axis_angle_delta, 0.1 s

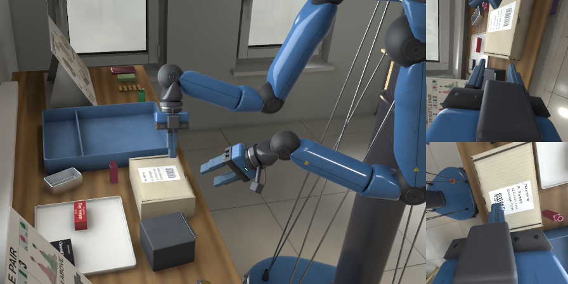R 525 -126 132, 2 40 -92, 100 -2 1, 0. L 444 35 159, 72 -37 -59, -65 -3 -76, 50. Base. Camera 736 1107 925, -22 -83 -51, -97 22 7

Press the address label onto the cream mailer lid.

right position: -0.7 -4.2 1.4; rotation: 0.40 -0.06 -0.91 9.9; gripper: 4.0
left position: 0.0 0.0 0.0; rotation: 0.73 -0.61 0.32 0.1
base: 0.0 0.0 0.0
